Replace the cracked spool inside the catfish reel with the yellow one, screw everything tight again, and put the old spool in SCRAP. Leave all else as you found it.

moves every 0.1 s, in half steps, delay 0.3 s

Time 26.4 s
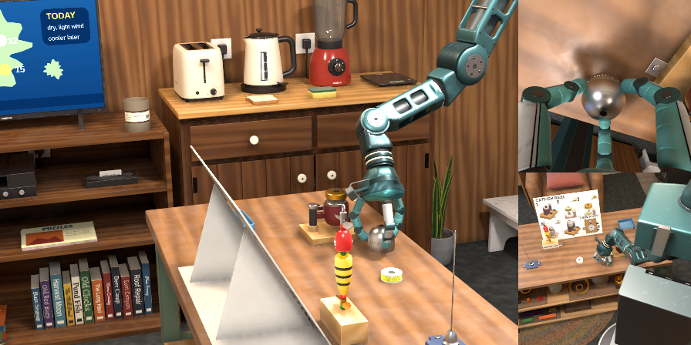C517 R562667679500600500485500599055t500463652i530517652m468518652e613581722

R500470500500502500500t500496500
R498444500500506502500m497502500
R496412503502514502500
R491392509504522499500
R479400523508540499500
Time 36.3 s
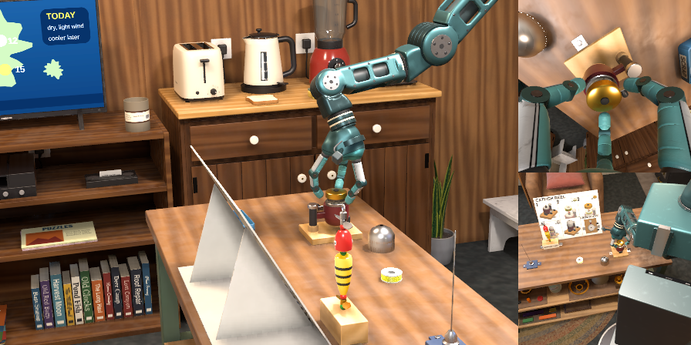C517 R540648702486598514430480568060t500462653i533519653m466519652e597570725

R498500500500616502500
R500502502500616500500
R498500500500614500500
R498500500500594502500
R498500500500566502500
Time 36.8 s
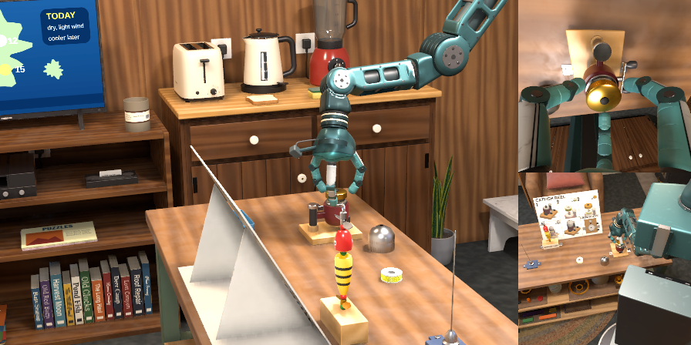C517 R540648703505598519523481595060t500462653i533519653m466519652e604576727

R500500500500536502500
R502500500
hold
hold
Rt500503500i497498500m502499500
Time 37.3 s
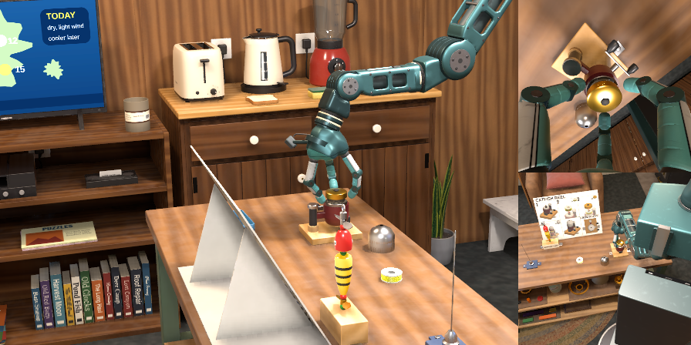C517 R539648703517598509586481548060t500462653i533519653m466519652e607578726

R500498500500498498500t500505500i495497500m504498500
Rt500505500m504498500
Rt500505500i495497500m504498500
Rt500505500i495497500m504498500
Rt500505500i495497500m504498500
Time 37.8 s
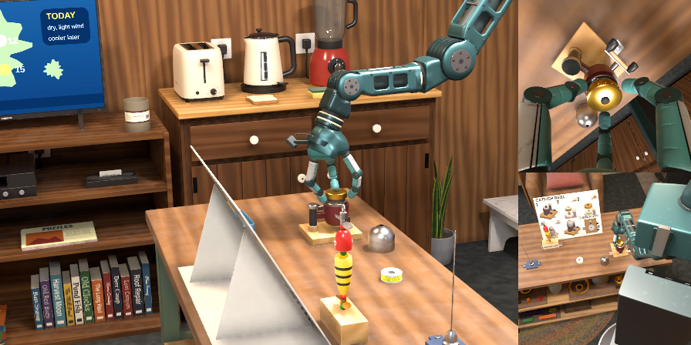C517 R539648702517598509586481547055t500465653i530518653m468519652e607578726

Rt500500499i500500499m504498500
Rt500503499i496498499m502499500
Rt500508497i491495496m507496497
R500500500500496500500t500512496i485491494m512493495
R502500500500472500500t500513496i485491494m513492495
R502500500500444500500
R504500499500414500500
R504500499500396500500
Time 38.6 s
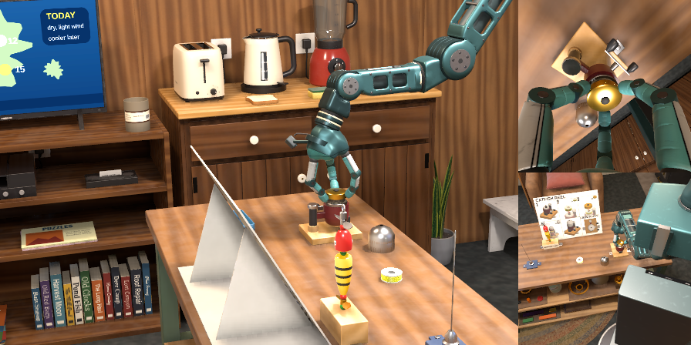C517 R539648702517598509585481549044t500470652i526515652m473515652e607578726

R504500499500386498500
R504500501500382498500
R504500501500380498500
R504500501500382500500
R505500503500382500500
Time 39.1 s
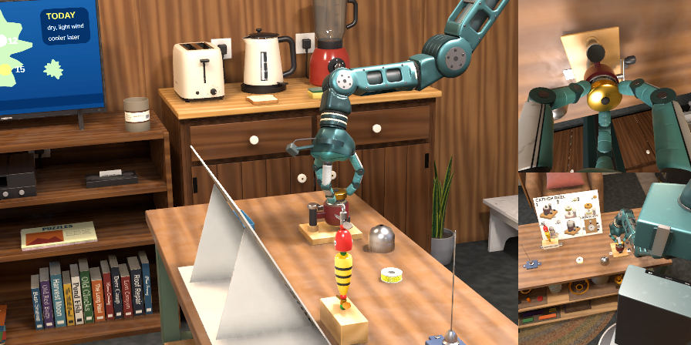C517 R539648702507598518539481590043t500470652i525515652m474515652e604576726

R503500504500382498500
R503500504500382498500
R503500504500382500500
R501500506502384500500
R501500504502384500500
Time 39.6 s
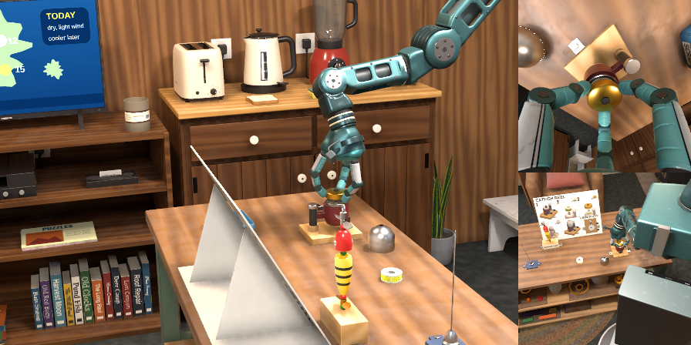C517 R540648702486598514432481571043t500470652i525515652m474515652e597570725

R499500504502384500500
R499500504500382500500
R497500505500382500500
R496500503500382500500
R496500503500382502500
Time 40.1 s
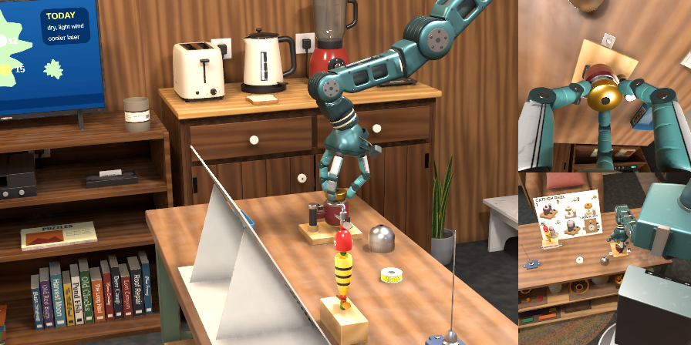C517 R540648702481598495405481477043t500470652i526515652m474515652e593565721

R496500501500382502500i486490494
R496500501500382502500i486490494
R496500501500382500500i486490494
R496500499500384500500i486490494
R497500496500384502500i486490494
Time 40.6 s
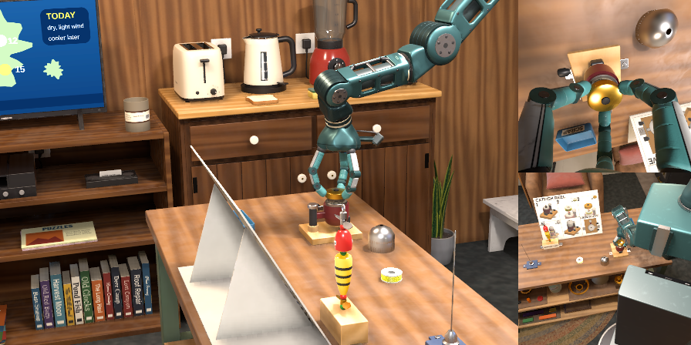C517 R540648703493598481463480409043t500470652i526515652m474515652e597569720

R497500496498382502500i486490494
R499500496498382500500t500511496i486490494
R499502496500382500500i486490494
R499502496500386500500i486490494
R502500498498408500500i486490494
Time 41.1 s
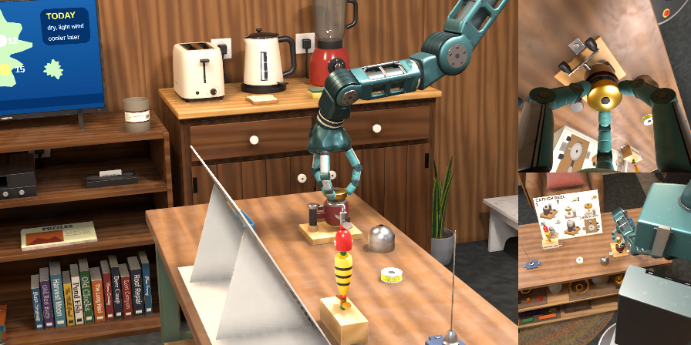C517 R539648703514598486568480430043t500470652i526515652m474515652e604575722

R502500498498434500500i486490494
R500502498498464500500i486490494
Ri486490494
R500500502i486490494m513493495
Ri486490494m513493495
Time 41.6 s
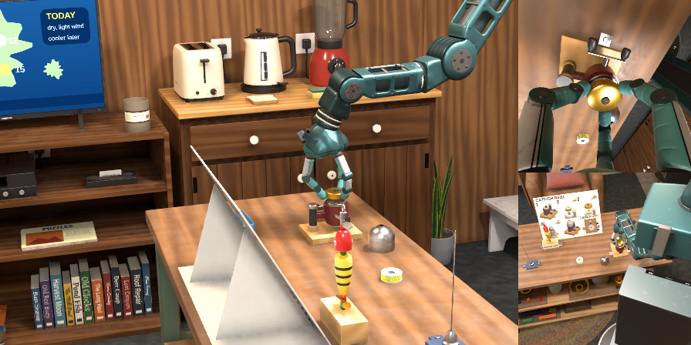C517 R539648703519598502598481508043t500470652i525515652m474515652e607578725

Ri486490494m513493495
Rt500508498i490492496m510495497
Rt500503499i496497499m503498499
Rt500499500i501500500m499500500
Rt500499500i501501500
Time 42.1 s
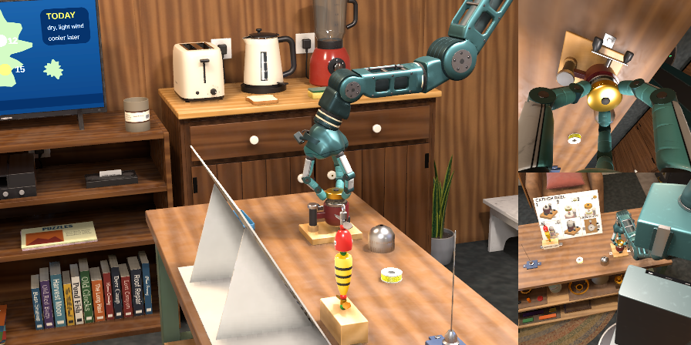C517 R539648703519598502597481514043t500470652i525515652m474515652e607578725

R502502500502502500500t500498500i502501500m499501500
R502502500502504500500t500498500i502501500m498501500
R500500500500510500500t500494500i506503500m495503500
R500500500500532500500t500493500
R500500502500558500500t500496500
R500500502500586500500
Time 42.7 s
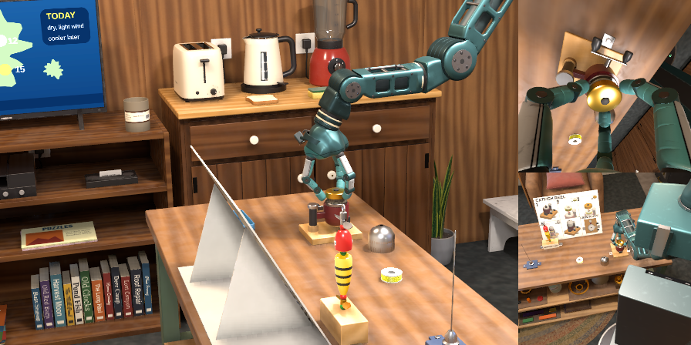C517 R539648703519598503597481512049t500467652i528516653m471517652e607578725

R500498502500606500500
R500498502500616500500
R502500502502618500500
R502500502502618500500
R502500500502616500500
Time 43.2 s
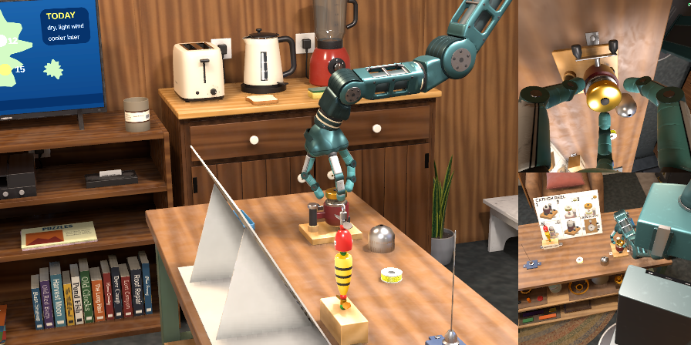C517 R540648703518598493592480466060t500461652i533519653m467519652e606577723

R502500500500616500500
R502498500500616500500
R502498500500616500500
R502500500500616500500
R502500500500618498500
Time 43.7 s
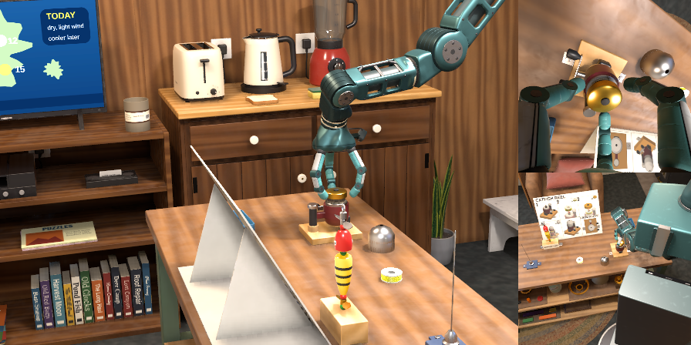C517 R540648703501598480506480402060t500461652i533519653m467519652e600571720

R500500500500618498500
R500498498500616498500
R502498498500616500500
R502500500500616500500
R500502500500616500500
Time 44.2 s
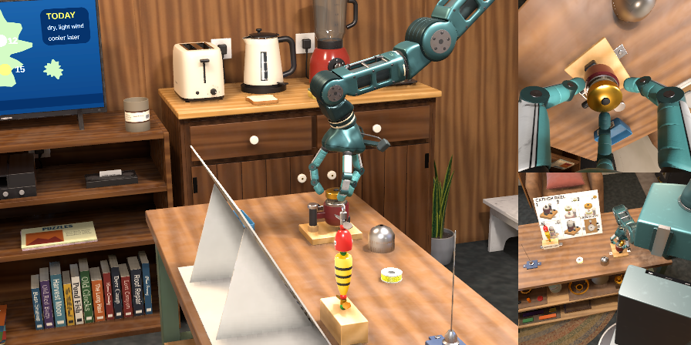C517 R540648703484598489418480446060t500461652i533519653m467519652e593566720

R498500498500618500500
R498500498500618500500
R498500500498616500500
R498500500498616500500
R500500500500616500500
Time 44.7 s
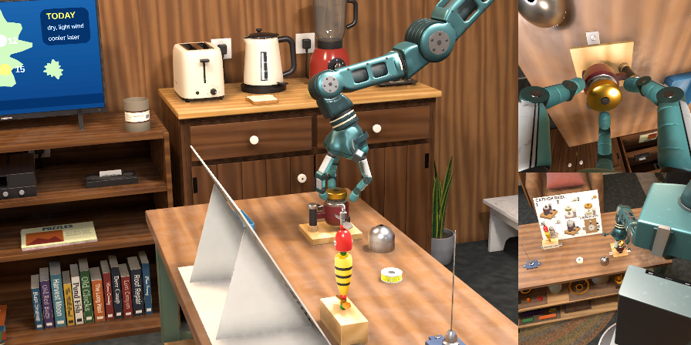C517 R540648702482598509412480543060t500461652i533519653m467519652e594568723

R498500500500616500500
R498500498500616500500
R498500500500618500500
R498500500500616502500
R498500502500612502500
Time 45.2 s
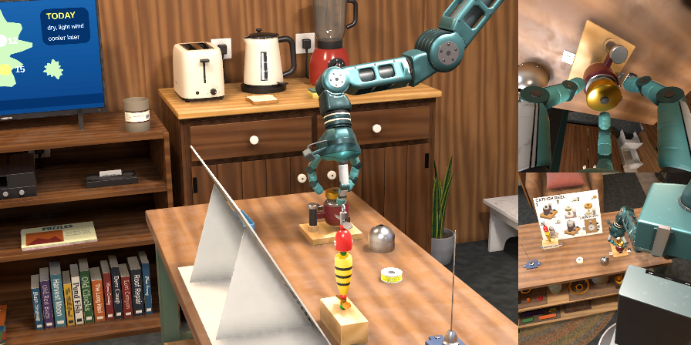C517 R540648703499598520493480598060t500461652i533519653m467519652e601574726

R500500500500592502500
R500500500500568502500
R500500500500536500500
hold
R500500500
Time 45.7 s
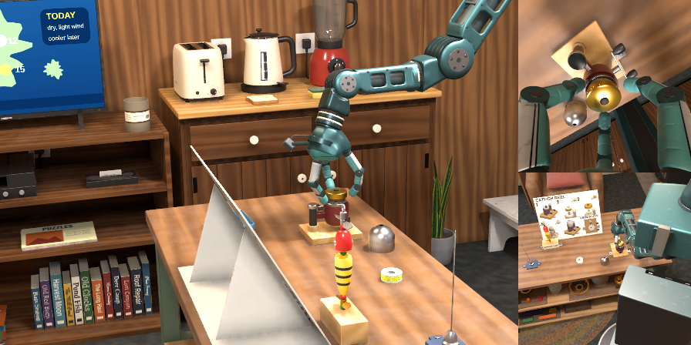C517 R539648703515598512577481561060t500461652i533519653m467519652e606578726

hold
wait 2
R502500500t500505500i495497500m504498500
hold
Rt500505500i495497500m504498500
Rt500505500i495497500m504498500
